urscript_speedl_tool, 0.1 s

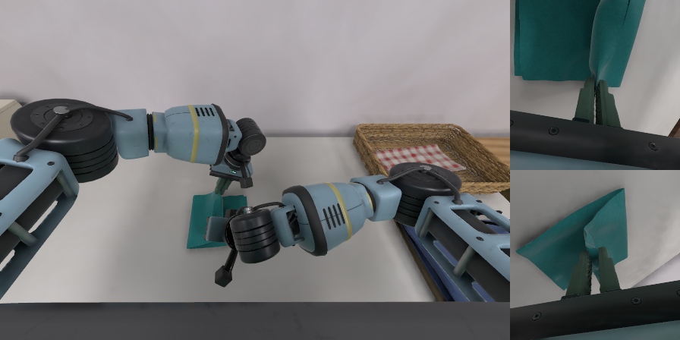R -94 468 189, -45 81 37, -89 -46 -9, 11. L -110 468 313, -45 88 -16, -88 -47 -10, 5. Base. Head 0 50. Camera 544, 0 77 64, 100 0 0

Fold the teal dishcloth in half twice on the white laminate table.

speedl(in_tool([0.014, -0.107, 0.026, -0.44, -0.03, 0.18]), a=5) # right
rq_move(238) # right
speedl(in_tool([-0.007, -0.109, 0.038, -0.49, -0.01, -0.07]), a=5) # left
rq_move(249) # left
set_base([0.000, 0.000, 0.00])
set_head([0.00, 0.00])
